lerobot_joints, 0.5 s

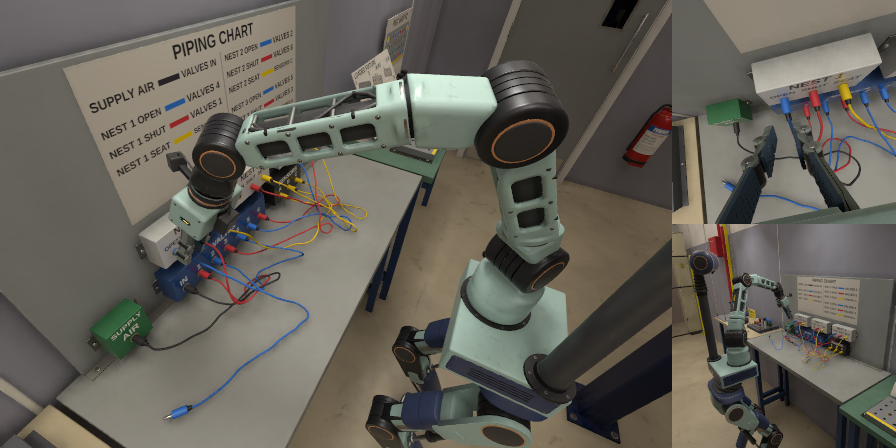R joints -51 29 -29 84 4 48 23, 607 272 208, 43 1 -91, 4 -100 0, 24. Torso joints 327. Base. Camera 204 568 696, 27 -69 -67, -90 -43 8
{"j1.pos": -50.8, "j2.pos": 28.9, "j3.pos": -29.4, "j4.pos": 83.7, "j5.pos": 4.1, "j6.pos": 47.6, "j7.pos": 23.1, "grip.pos": 18, "t1.pos": 327.4, "forward.pos": 0.0, "left.pos": 0.0, "turn_left.pos": 0.0}

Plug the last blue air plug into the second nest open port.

{"j1.pos": -52.7, "j2.pos": 25.1, "j3.pos": -18.7, "j4.pos": 93.1, "j5.pos": 5.0, "j6.pos": 38.7, "j7.pos": 7.5, "grip.pos": 18, "t1.pos": 327.3, "forward.pos": -0.1, "left.pos": 0.0, "turn_left.pos": 0.0}
